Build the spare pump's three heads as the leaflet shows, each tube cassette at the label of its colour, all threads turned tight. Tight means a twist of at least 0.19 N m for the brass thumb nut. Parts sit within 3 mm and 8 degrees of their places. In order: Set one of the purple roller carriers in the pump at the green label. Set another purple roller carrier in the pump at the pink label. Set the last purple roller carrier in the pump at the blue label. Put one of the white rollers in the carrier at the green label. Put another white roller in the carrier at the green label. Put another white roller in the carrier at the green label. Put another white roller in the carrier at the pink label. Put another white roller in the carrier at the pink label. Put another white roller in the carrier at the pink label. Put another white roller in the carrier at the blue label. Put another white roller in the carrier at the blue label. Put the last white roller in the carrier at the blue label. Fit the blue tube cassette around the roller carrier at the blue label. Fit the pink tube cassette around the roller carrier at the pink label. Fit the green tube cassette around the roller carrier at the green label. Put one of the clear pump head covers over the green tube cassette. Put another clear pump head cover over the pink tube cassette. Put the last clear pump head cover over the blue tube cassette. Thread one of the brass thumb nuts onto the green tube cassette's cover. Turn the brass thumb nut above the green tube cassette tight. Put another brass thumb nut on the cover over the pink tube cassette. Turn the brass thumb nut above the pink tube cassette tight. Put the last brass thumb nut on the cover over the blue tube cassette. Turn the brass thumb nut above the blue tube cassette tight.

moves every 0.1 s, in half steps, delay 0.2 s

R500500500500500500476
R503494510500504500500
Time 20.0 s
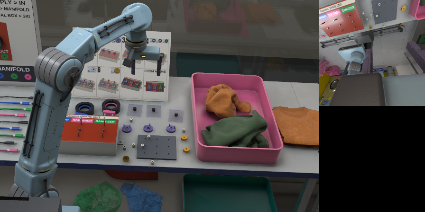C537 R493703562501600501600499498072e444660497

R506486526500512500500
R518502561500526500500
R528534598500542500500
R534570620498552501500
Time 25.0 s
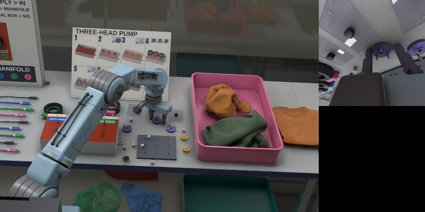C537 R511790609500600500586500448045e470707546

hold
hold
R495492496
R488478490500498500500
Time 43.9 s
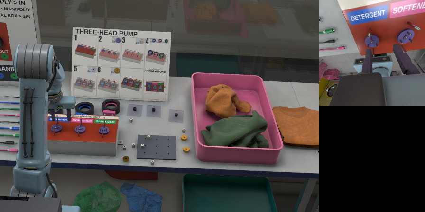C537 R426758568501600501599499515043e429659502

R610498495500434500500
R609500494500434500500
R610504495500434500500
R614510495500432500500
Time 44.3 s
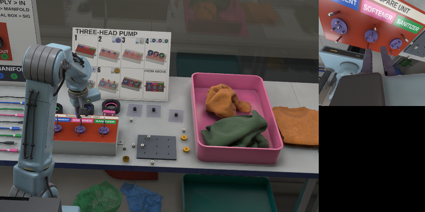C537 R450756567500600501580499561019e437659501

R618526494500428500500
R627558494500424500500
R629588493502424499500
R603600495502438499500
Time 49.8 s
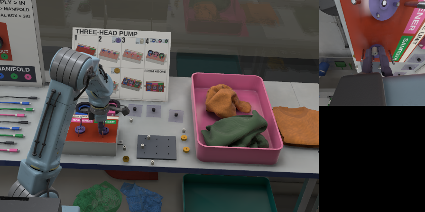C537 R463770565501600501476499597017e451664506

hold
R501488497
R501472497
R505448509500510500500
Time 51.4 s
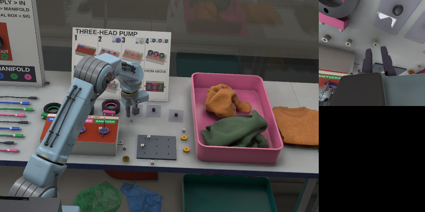C537 R488783604501600501587499548019e461691539

hold
hold
R500506500
R500512500
R500518500
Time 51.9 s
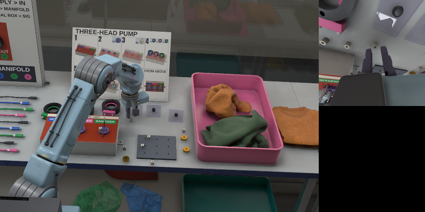C537 R488784604501600501587499548019e461691539

R500522500
R500520500
R500512500
R502506499
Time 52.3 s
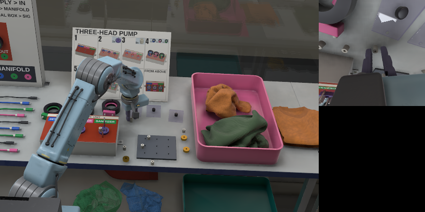C537 R488788604500600501587499549019e462693541

hold
R500500500
hold
R500500500500500500481
R500500500
hold
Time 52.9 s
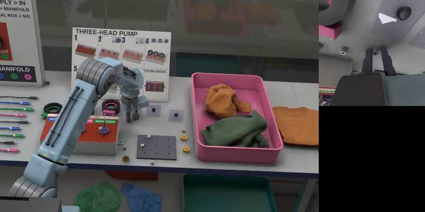C537 R488789604501600501587499548019e462693541

hold
hold
hold
R500496500
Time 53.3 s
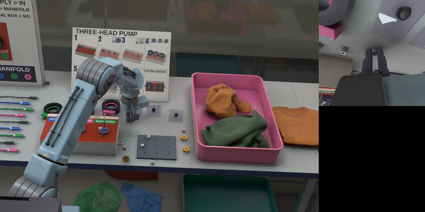C537 R488789604501600501587499548011e462693541

R499480498
R495456494500504500500
R477414469500514500500
R456382440500528500500
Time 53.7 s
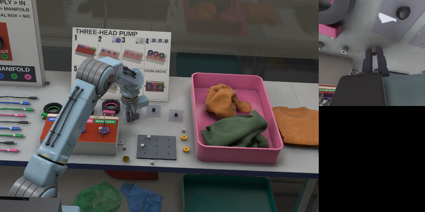C537 R488786604501600501588499548011e461691539

R436376414500538500500
R426392399498544501500
R425440397498546501500
R427490400498546501500
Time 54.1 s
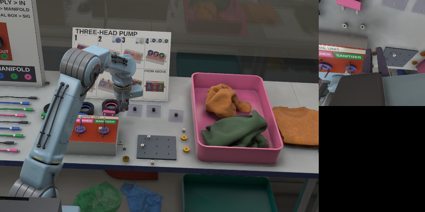C537 R477762589501600502596499527011e447670520

R448526430498532501500
R476536465498516501500
R492528488
R498512496500502500500
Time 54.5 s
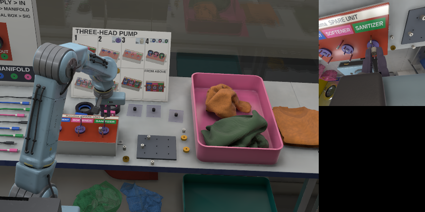C537 R464761572501600501600499500011e439663510

R499502498
hold
hold
R500506500
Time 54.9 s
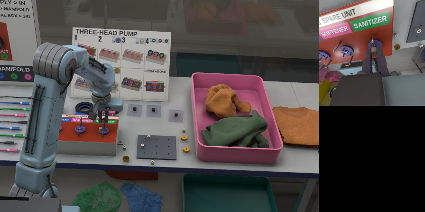C537 R464763571501600501600499498011e440663510

R503512501
R503520501
R502526499
R499526498
R499520498
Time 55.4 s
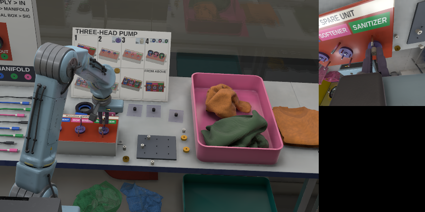C537 R464766571501600501600499498011e441664513

R499510498
hold
hold
R500502500500500500510
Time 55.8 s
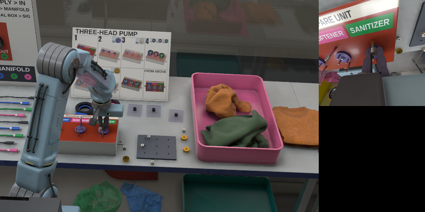C537 R464770571501600501600499498011e441665514

R500502500500500500505
hold
hold
R498498501
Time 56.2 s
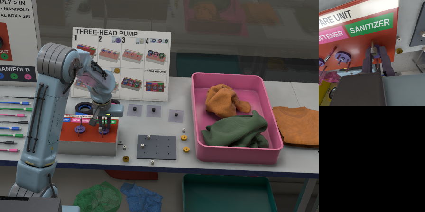C537 R464770571501600501600499498016e441665514

hold
R497490499
R500476500
R514470497500502500500
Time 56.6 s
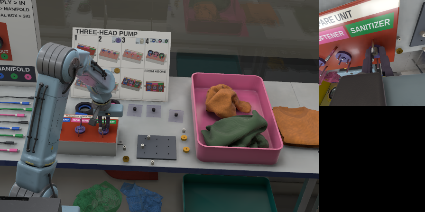C537 R464769571501600501600499498016e441665513

R547480492500510500500
R582496485500516500503
R612512481498522501500
R622534480500526500500
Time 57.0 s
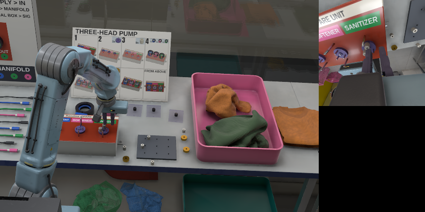C537 R473765569501600501600499491016e444665511

R616566481500524500500e576542531
R593580484500520500500
R554564491
R517534498
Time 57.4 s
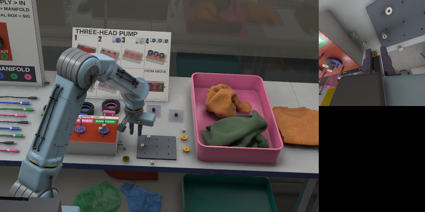C537 R498777565500600500596500474019e459673518

R503514501
R500504500500502500500
hold
hold
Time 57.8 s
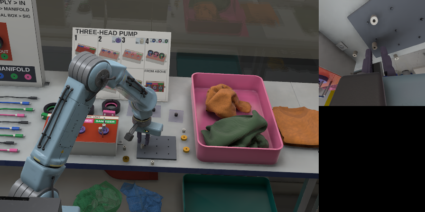C537 R500782565500600500596500472019e461675520

R500506500
R500510500
R500518500
R498520501
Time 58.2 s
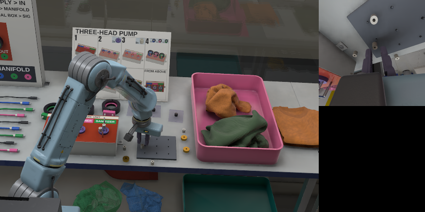C537 R500783565500600500596500472019e462676520

R498518501
R500514500
hold
hold
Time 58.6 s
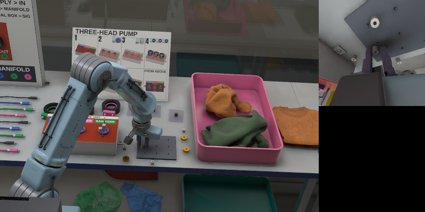C537 R500787565500600500596500472019e463678522

hold
R500500500500500500481
hold
hold
hold
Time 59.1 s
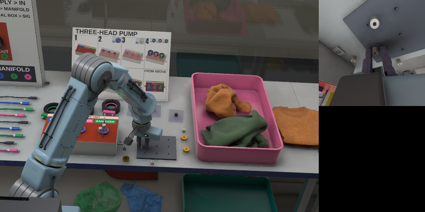C537 R500787565500600500596500472016e463678522

hold
hold
R494490501500494500500
R482472500500484500500
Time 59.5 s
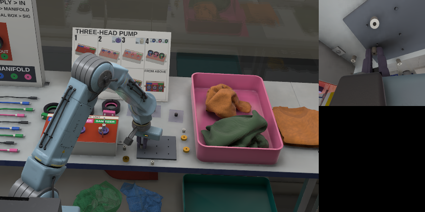C537 R500787565500600500596500472011e463678522

R453440501500458500500
R416398503500422500500
R390390500500402500500
R379410501500392500500
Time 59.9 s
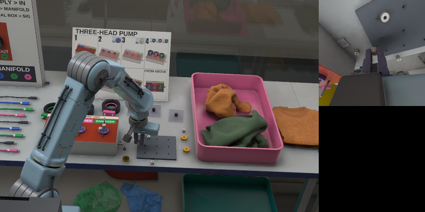C537 R493778565500600501600500496011e456670514

R400454502498410501500
R431490501498438501500
R467510501499468503500
R487510502501486502500
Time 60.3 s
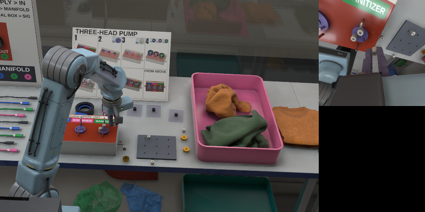C537 R470762565501600500578499562011e445662504

hold
hold
hold
R502506499
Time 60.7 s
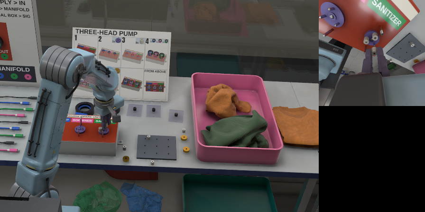C537 R467763565500600501572499570011e445662504

R502514499
R502522499
R499528498
R498524501
R498516501
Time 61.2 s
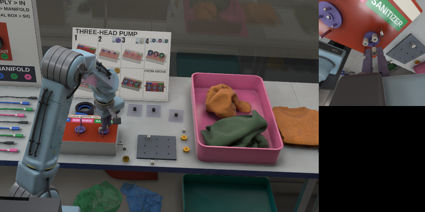C537 R467767565500600501572500570011e447664507

R499510498
hold
hold
R500502500498500501510
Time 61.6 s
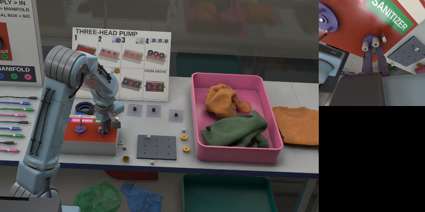C537 R467770565500600501572499570011e447664508

R500502500500500500505
R500500500500500500500
hold
hold
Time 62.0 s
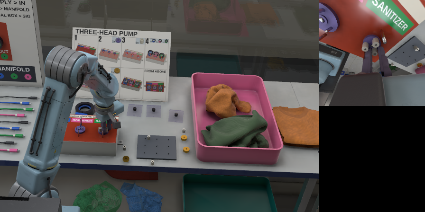C537 R467770565500600501572500570016e448664508

R499498498
R499488498
R500470500
R521464505500486500500
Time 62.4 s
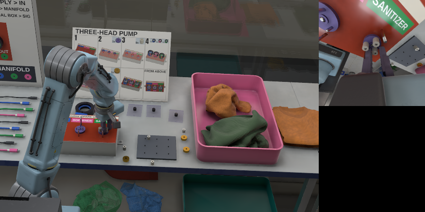C537 R467769565500600500572500570016e447664507

R552468514500462500500
R585496522500440500503
R608538528500422500500
R623568529500412500500
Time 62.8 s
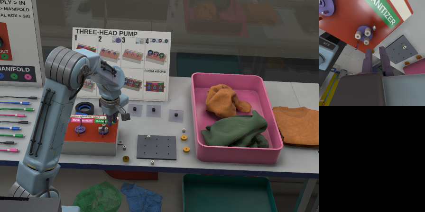C537 R477763568500600500551499586016e452665506

R627586529500408500500
R610578527502420499500
R573548519502446499500
R539520509502470499500
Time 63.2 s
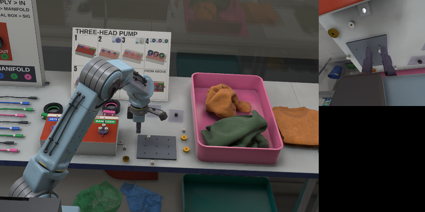C537 R503779574500600500489500599019e475680515

R513506504500488500500
hold
hold
hold
